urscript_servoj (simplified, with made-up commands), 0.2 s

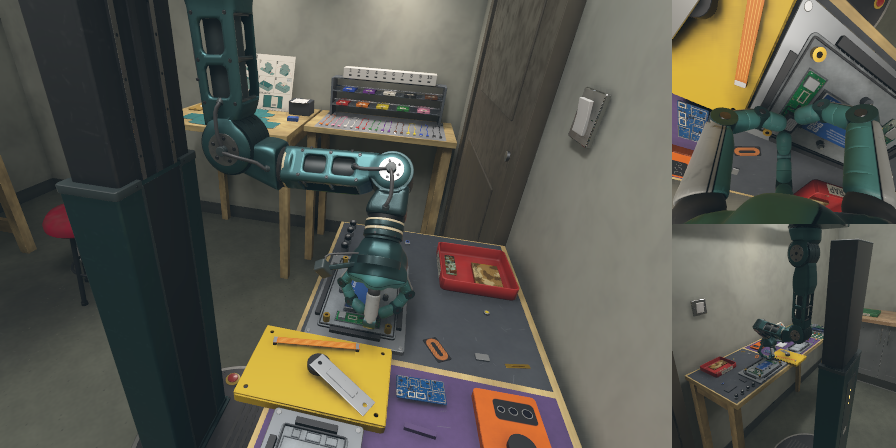R joints 2 -5 98 -40 -91 -94, 348 -82 868, 0 0 -100, 0 100 0, 17, tips 0 -6 134, 19 11 136, -19 11 137. Torso joints 829. Base. Camera 360 -562 1305, -15 87 -48, 98 20 6
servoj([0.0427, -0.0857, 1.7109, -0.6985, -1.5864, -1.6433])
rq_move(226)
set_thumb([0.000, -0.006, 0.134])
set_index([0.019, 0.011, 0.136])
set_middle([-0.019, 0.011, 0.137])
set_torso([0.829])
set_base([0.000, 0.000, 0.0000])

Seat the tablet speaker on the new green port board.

servoj([0.0386, -0.0846, 1.6995, -0.7075, -1.5808, -1.6337])
rq_move(252)
set_thumb([0.000, -0.005, 0.133])
set_index([0.013, 0.007, 0.132])
set_middle([-0.012, 0.007, 0.133])
set_base([0.000, 0.000, 0.0003])
